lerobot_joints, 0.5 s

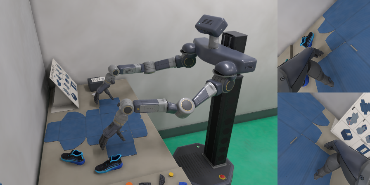R joints 23 77 -62 40 52 -69 17, 715 -246 17, -14 1 -99, 99 -5 -14, 96, tips 15 -12 123, 21 106 124, 4 106 125, -13 107 122, -28 104 102. L joints 14 79 -51 25 49 -66 3, 741 232 15, -14 1 -99, -99 5 14, 96, tips 15 12 123, 21 -106 124, 4 -106 125, -13 -107 122, -28 -104 102. Torso joints 470. Base. Camera 862 1205 816, -24 -86 -46, -96 28 -2
{"right_j1.pos": 22.8, "right_j2.pos": 77.0, "right_j3.pos": -62.4, "right_j4.pos": 40.5, "right_j5.pos": 52.4, "right_j6.pos": -68.7, "right_j7.pos": 16.6, "right_grip.pos": 100, "right_thumb_x.pos": 15.0, "right_thumb_y.pos": -12.1, "right_thumb_z.pos": 123.1, "right_index_x.pos": 21.1, "right_index_y.pos": 105.7, "right_index_z.pos": 124.2, "right_middle_x.pos": 4.0, "right_middle_y.pos": 106.3, "right_middle_z.pos": 125.3, "right_ring_x.pos": -12.5, "right_ring_y.pos": 106.7, "right_ring_z.pos": 121.6, "right_little_x.pos": -28.1, "right_little_y.pos": 104.4, "right_little_z.pos": 102.2, "left_j1.pos": 13.9, "left_j2.pos": 78.9, "left_j3.pos": -51.0, "left_j4.pos": 25.2, "left_j5.pos": 48.6, "left_j6.pos": -66.0, "left_j7.pos": 2.7, "left_grip.pos": 100, "left_thumb_x.pos": 15.0, "left_thumb_y.pos": 12.0, "left_thumb_z.pos": 123.1, "left_index_x.pos": 21.1, "left_index_y.pos": -105.7, "left_index_z.pos": 124.2, "left_middle_x.pos": 4.0, "left_middle_y.pos": -106.2, "left_middle_z.pos": 125.3, "left_ring_x.pos": -12.5, "left_ring_y.pos": -106.9, "left_ring_z.pos": 121.6, "left_little_x.pos": -28.2, "left_little_y.pos": -104.4, "left_little_z.pos": 102.2, "t1.pos": 469.6, "forward.pos": 0.0, "left.pos": 0.0, "turn_left.pos": 0.0}

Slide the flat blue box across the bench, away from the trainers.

{"right_j1.pos": 22.8, "right_j2.pos": 77.0, "right_j3.pos": -62.4, "right_j4.pos": 40.5, "right_j5.pos": 52.4, "right_j6.pos": -68.7, "right_j7.pos": 16.6, "right_grip.pos": 100, "right_thumb_x.pos": 14.9, "right_thumb_y.pos": -12.0, "right_thumb_z.pos": 123.1, "right_index_x.pos": 21.1, "right_index_y.pos": 105.6, "right_index_z.pos": 124.3, "right_middle_x.pos": 3.9, "right_middle_y.pos": 106.3, "right_middle_z.pos": 125.3, "right_ring_x.pos": -12.6, "right_ring_y.pos": 106.7, "right_ring_z.pos": 121.6, "right_little_x.pos": -28.2, "right_little_y.pos": 104.3, "right_little_z.pos": 102.2, "left_j1.pos": 14.4, "left_j2.pos": 78.6, "left_j3.pos": -51.1, "left_j4.pos": 26.4, "left_j5.pos": 48.5, "left_j6.pos": -66.4, "left_j7.pos": 3.2, "left_grip.pos": 100, "left_thumb_x.pos": 15.0, "left_thumb_y.pos": 12.0, "left_thumb_z.pos": 123.1, "left_index_x.pos": 21.1, "left_index_y.pos": -105.7, "left_index_z.pos": 124.2, "left_middle_x.pos": 4.0, "left_middle_y.pos": -106.2, "left_middle_z.pos": 125.3, "left_ring_x.pos": -12.5, "left_ring_y.pos": -106.9, "left_ring_z.pos": 121.5, "left_little_x.pos": -28.1, "left_little_y.pos": -104.4, "left_little_z.pos": 102.2, "t1.pos": 469.6, "forward.pos": 0.0, "left.pos": -0.2, "turn_left.pos": 0.0}
